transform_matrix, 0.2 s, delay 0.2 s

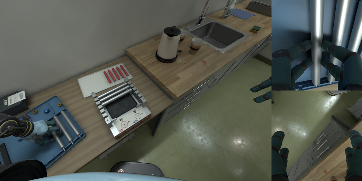R 327 -387 1071, 0 0 -100, 21 98 0, 112, tips 19 -66 131, 19 66 131, -19 66 131, -19 -66 131. L 257 414 761, 16 -13 -98, 75 -62 21, 12, tips 19 14 129, 19 -14 131, -19 -14 130, -19 14 130. Base. Camera 124 6 1346, 59 5 -81, 8 -100 0
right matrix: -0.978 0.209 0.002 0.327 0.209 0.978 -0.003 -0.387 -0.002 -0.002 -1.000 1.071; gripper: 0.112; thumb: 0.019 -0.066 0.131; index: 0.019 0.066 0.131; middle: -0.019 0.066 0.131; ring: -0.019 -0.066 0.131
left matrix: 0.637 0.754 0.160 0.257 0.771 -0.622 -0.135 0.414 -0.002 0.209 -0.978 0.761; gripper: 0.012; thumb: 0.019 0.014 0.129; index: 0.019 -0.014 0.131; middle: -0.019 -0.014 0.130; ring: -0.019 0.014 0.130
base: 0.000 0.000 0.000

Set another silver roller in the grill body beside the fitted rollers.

right matrix: -0.978 0.209 0.002 0.327 0.209 0.978 -0.002 -0.387 -0.002 -0.002 -1.000 1.071
left matrix: 0.715 0.691 0.100 0.266 0.699 -0.707 -0.107 0.398 -0.003 0.147 -0.989 0.802; gripper: 0.000; thumb: 0.019 -0.015 0.112; index: 0.019 0.028 0.097; middle: -0.019 0.027 0.099; ring: -0.019 -0.026 0.100
